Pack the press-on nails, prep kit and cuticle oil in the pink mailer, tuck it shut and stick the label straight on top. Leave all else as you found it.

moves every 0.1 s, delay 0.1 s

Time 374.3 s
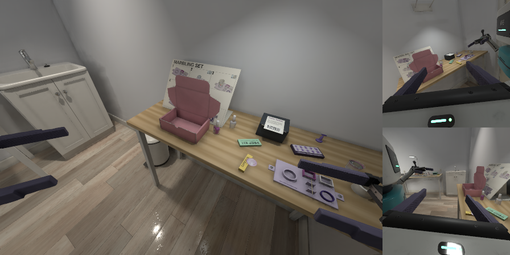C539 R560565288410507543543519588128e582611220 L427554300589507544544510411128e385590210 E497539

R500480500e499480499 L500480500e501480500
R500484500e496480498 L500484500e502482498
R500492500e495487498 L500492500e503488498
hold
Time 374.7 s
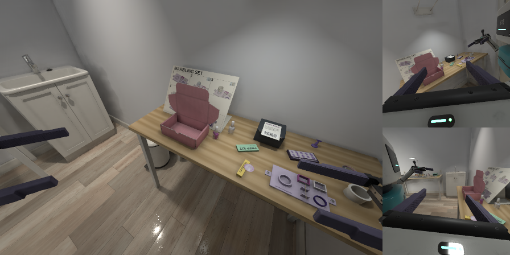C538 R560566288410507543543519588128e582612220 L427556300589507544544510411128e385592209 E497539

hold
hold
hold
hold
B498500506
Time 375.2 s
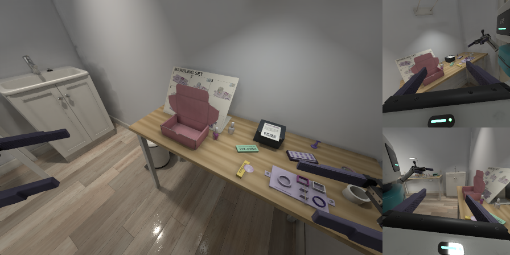C539 R560567288410507543543519588128e581611219 L427556300589507544544510411128e386591209 E497539

B495500520
B491500536
R499500500 L499500499 B487499549
B484499559
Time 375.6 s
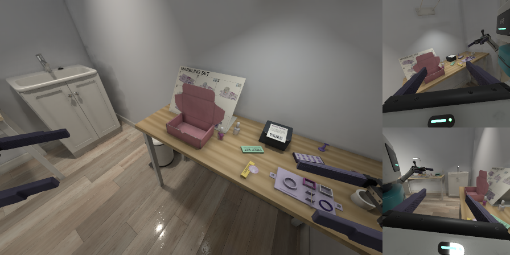C539 R560567288410507543543519588128e581611220 L427556300589507544544510411128e386591206 E497539

B483499566
L499500499 B482499569
B483499568
B484499562
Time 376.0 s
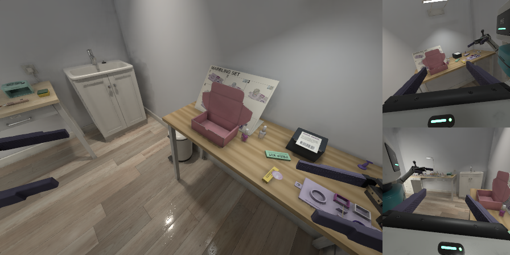C539 R560567289410507542543519588128e581611221 L427556300589507544544510411128e386591205 E497539

B487499552
L501500501 B490500539
B494500524
L501500501 B498500510
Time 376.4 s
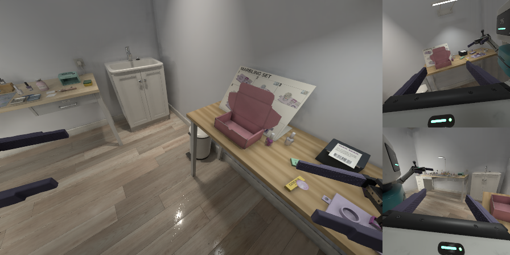C538 R560567289410507542543519588128e581611220 L427556300589507545544510411128e386591208 E497539

R501500500
L501500501
hold
hold
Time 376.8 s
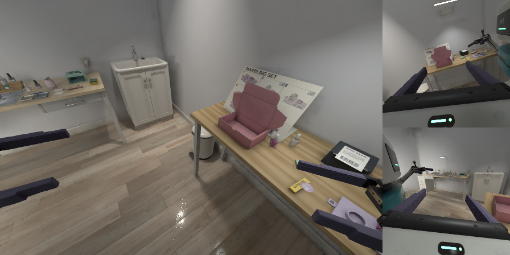C539 R560567288410507543543519588128e581611219 L427556300589507544544510411128e386591209 E497539

hold
E490500
E466501
E433501
E401502
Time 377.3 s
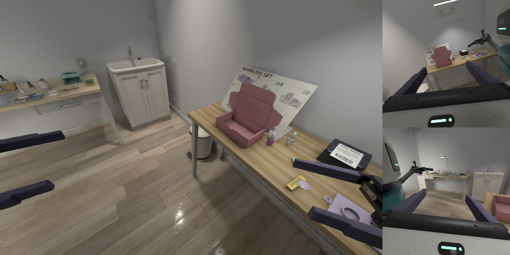C539 R556567293407507535536519591128e582611226 L422556294586507551551510414128e388591200 E492539

E379502
E373502
E385502
E412501
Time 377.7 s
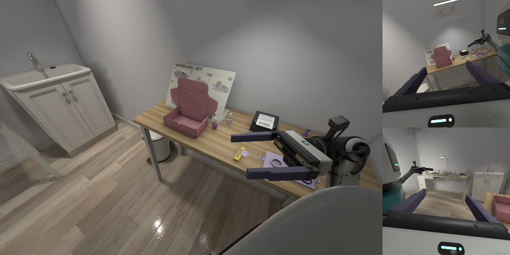C539 R519567312401507486487519597128e574611266 L401556249550507586586510449128e417591150 E463540

E447501
hold
hold
hold
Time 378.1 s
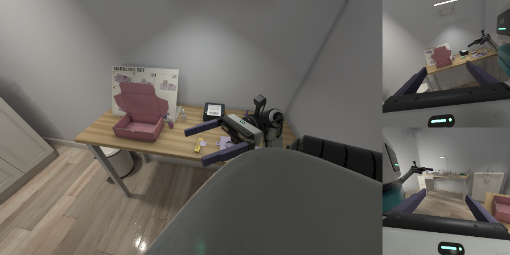C539 R499566315408507463464519592128e564611283 L400556225528507596595510471128e439591133 E450540

hold
hold
hold
R510505514499507496500e521494495
R520511530498515492500e542485490
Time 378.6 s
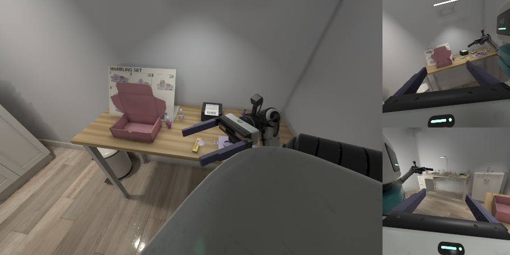C539 R499567315407507463465519592128e563611283 L400556224527507596595510472128e439591132 E449540

R528515541497521490500e543482488
R532516547497524488500
R534517549497525487500
R535518550497525487500
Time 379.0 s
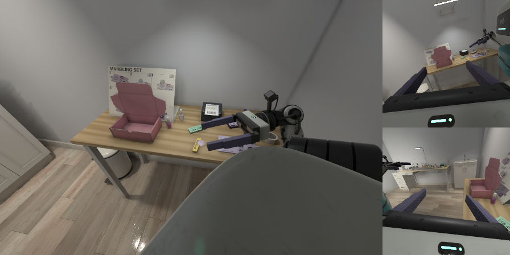C539 R513574337403525498505527596128e581603279 L400556224527507596595510472128e439591132 E449540

R536518550497525487500
R537518549497525487500
R538518549497526487500
R539518548496526487500
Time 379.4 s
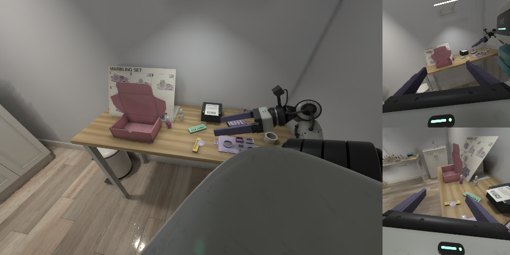C539 R529582358416544531545526585128e588599279 L400556224527507596595510472128e439591132 E449540

R540518548496526487500
R540518548497526487500e508492509
R540517547497526487500e506493513
R540517546497525487500
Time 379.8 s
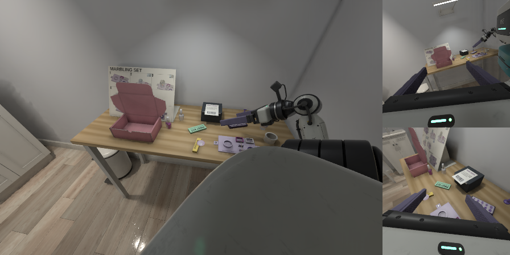C539 R545589377439559553574519564128e592596281 L400556224527507596595510472128e439591132 E449540

R541517545497525486500
R540516543497525487500
R533512534498521490500
R523508524499515492500
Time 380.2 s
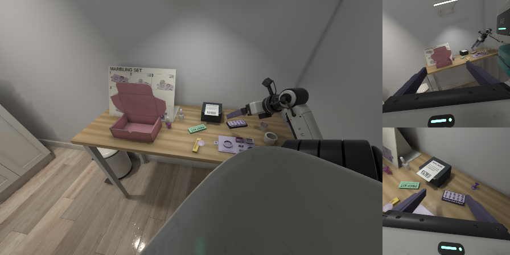C539 R563596397476570567595504530128e595590292 L400556224527507596595510472128e439591132 E449540

R513505513499508495500
R506503506499504498500
hold
hold
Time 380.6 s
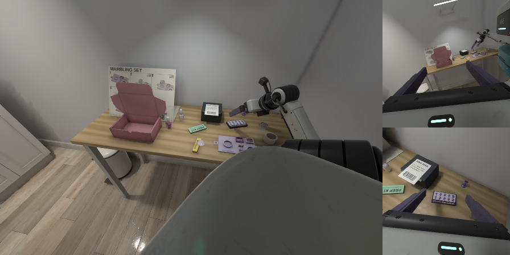C539 R567597401485572568598500522128e596589295 L400556224527507596595510472128e439591132 E449540

hold
R499511504
R499522508501501500500
R499527510501502500500
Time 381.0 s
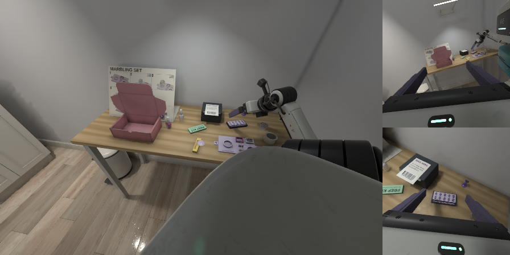C539 R567601402485572568598500521128e595589295 L400556224527507596595510472128e439591132 E449540

R498527510
R498526509500501500500
R499524508
R499520507
